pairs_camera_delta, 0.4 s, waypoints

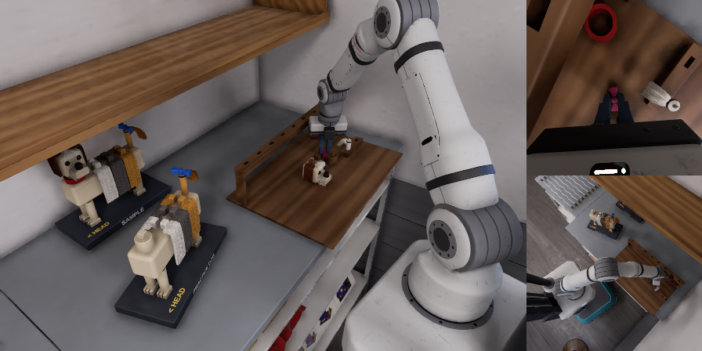R 199 -85 1227, 2 70 71, 100 -3 1, 11. Base. Camera 699, -2 -80 -60

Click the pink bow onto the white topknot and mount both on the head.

position x=+18 y=-57 z=-32 rotation rx=+0.8 ry=+13.2 rz=+11.3 grip=-11
